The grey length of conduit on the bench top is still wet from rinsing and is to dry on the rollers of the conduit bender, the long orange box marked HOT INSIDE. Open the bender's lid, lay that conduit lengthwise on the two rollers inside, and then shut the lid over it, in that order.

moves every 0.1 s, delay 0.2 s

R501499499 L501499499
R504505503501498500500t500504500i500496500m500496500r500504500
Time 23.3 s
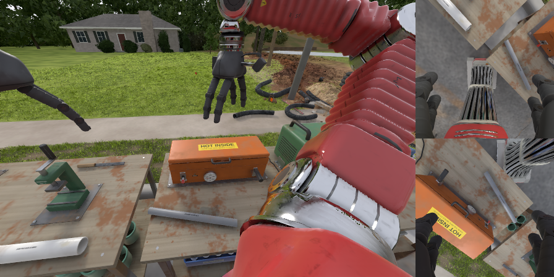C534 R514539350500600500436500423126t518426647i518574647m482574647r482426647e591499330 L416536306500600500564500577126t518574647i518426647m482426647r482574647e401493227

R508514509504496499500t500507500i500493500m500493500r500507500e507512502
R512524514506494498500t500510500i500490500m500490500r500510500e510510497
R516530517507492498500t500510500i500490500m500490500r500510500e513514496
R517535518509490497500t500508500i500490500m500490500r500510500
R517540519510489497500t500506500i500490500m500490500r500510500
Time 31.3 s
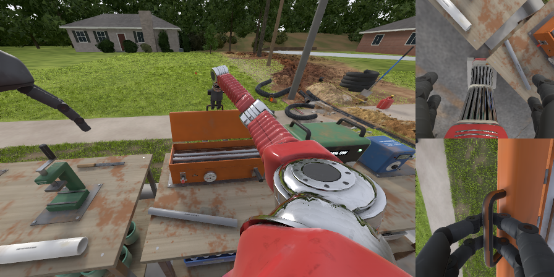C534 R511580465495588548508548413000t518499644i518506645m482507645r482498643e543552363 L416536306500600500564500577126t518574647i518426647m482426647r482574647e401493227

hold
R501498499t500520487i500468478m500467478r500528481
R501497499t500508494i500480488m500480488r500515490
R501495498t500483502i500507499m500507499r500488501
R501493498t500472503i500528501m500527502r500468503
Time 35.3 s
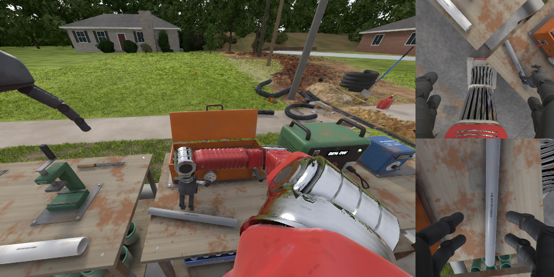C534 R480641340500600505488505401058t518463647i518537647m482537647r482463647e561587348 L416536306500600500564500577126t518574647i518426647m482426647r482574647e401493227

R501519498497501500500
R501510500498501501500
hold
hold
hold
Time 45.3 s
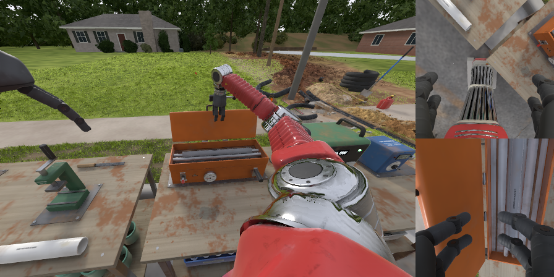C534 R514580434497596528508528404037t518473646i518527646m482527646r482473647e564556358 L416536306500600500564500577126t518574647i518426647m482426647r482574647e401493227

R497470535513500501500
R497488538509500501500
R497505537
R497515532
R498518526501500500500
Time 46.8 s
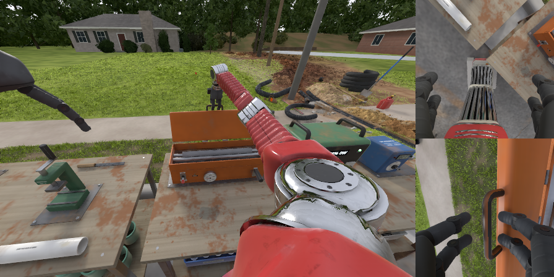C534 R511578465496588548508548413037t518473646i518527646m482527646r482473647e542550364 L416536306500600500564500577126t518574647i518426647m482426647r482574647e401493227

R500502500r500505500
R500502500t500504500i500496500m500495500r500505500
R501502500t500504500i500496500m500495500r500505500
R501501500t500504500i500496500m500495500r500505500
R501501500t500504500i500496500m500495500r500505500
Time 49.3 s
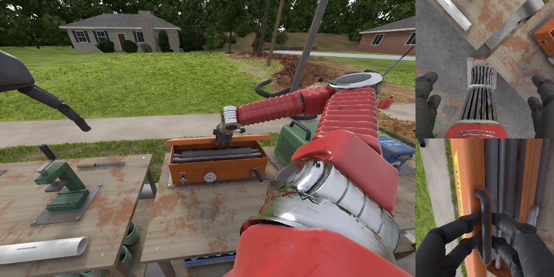C534 R517607397495580559507560420003t518489647i518507647m482506647r482491647e593527341 L416536306500600500564500577126t518574647i518426647m482426647r482574647e401493227

R502535484501500500500t500518493i500476488m500476487r500520489
R502531488501500500500t500526487i500465477m500464476r500531479
R501527492502500500500t500523486i500466475m500464473r500534476
R501523494i500469477m500464474
R501518495t500521488
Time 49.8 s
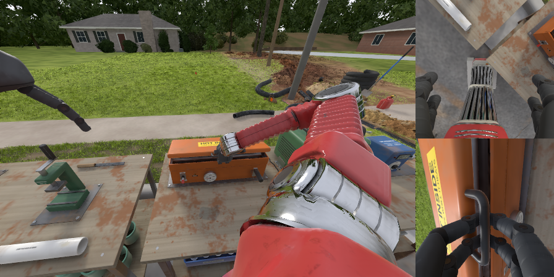C534 R518626390494578562507562422000t518494644i518501645m482504646r482494645e591536344 L416536306500600500564500577126t518574647i518426647m482426647r482574647e401493227

R501514496501500500500
R501509497
R500504497
hold
R501498498t500522487
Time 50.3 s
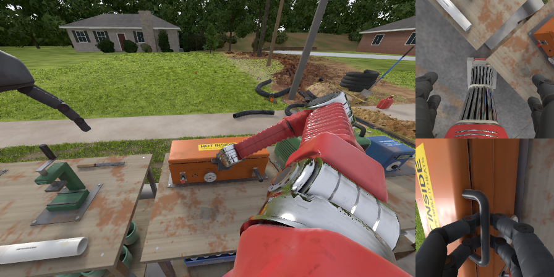C534 R518633389494577563507563423000t518494645i518501645m482504646r482494645e589541346 L416536306500600500564500577126t518574647i518426647m482426647r482574647e401493227

Ri500469477
Rt500516491i500478485m500473482r500526484
R501497497t500504499i500497498m500494496r500508497
R501496496t500495501i500508502m500506500r500497501
R501496495t500492501i500511502m500509500r500493501
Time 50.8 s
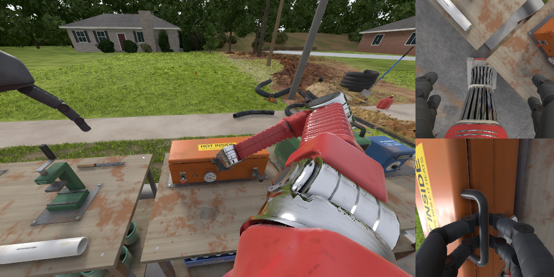C534 R518633388494577563507563423000t518493645i518501645m482504646r482494645e589541346 L416536306500600500564500577126t518574647i518426647m482426647r482574647e401493227

R501496494t500489500i500513501m500510500r500490501
R501495494t500487500i500513500m500511500r500487500
R501493493t500487500i500513500m500512500r500485499
R501489492t500489500i500512500m500512500r500483498
R502486489t500491500i500512500m500512500r500488500
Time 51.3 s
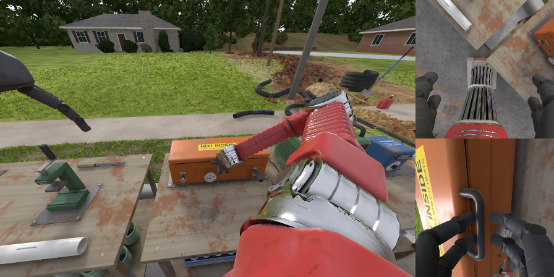C534 R518631386494578563507563423026t518476646i518518646m482518646r482480646e590540346 L416536306500600500564500577126t518574647i518426647m482426647r482574647e401493227

R502482486499500500500t500491500i500512500m500512500r500491500
R502478483498500500500t500490500i500512500m500512500r500492501
R502475482496500500500t500489500i500512500m500512500r500491500
R502474482494500499500t500489500i500512500m500512500r500489500
R502477483492500499500i500509500m500509500
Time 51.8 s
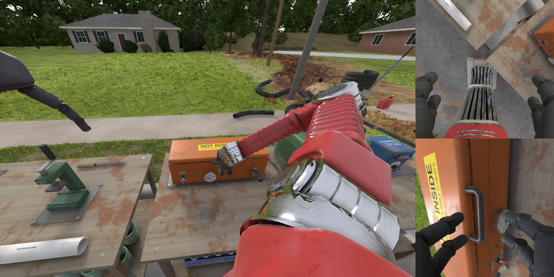C534 R519622378494579560507561421060t518460646i518536646m482536646r482463646e592531343 L416536306500600500564500577126t518574647i518426647m482426647r482574647e401493227

R502480485492500499500t500497500
R501483488493500499500
R501486491494500500500t500501500
R501492494496500500500i500501500
hold
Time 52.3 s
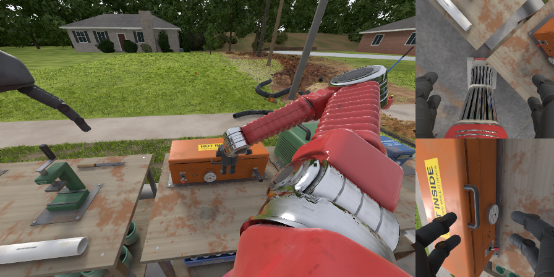C534 R519612370495587550508550414075t518454646i518545646m482545646r482455646e595522338 L416536306500600500564500577126t518574647i518426647m482426647r482574647e401493227

hold
hold
hold
hold
hold
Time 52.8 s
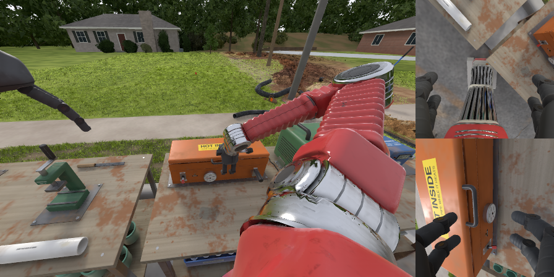C534 R520612370495587548508549413075t518454646i518545646m482545646r482455646e595521338 L416536306500600500564500577126t518574647i518426647m482426647r482574647e401493227

hold
hold
hold
hold
hold
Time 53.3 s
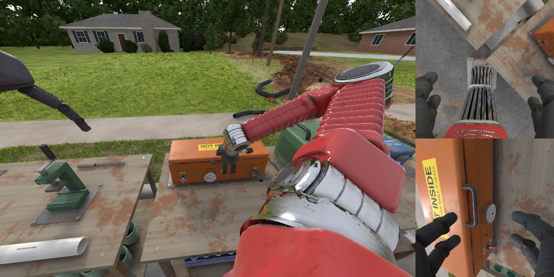C534 R520612370495587548508549413075t518454646i518545646m482545646r482455646e595521338 L416536306500600500564500577126t518574647i518426647m482426647r482574647e401493227

hold
hold
hold
hold
hold
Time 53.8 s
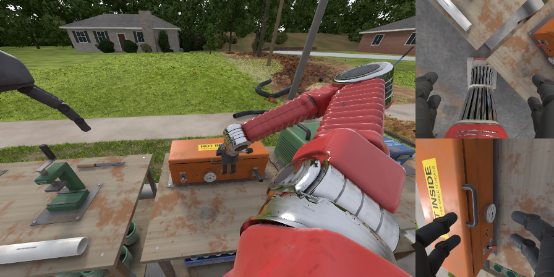C534 R520612370495587548508549413075t518454646i518545646m482545646r482455646e595521338 L416536306500600500564500577126t518574647i518426647m482426647r482574647e401493227

hold
hold
hold
hold
hold
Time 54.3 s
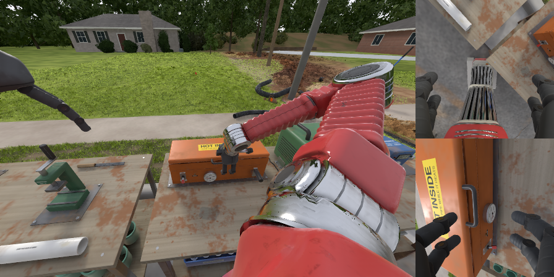C534 R520612370495587548508549413075t518454646i518545646m482545646r482455646e595521338 L416536306500600500564500577126t518574647i518426647m482426647r482574647e401493227

done
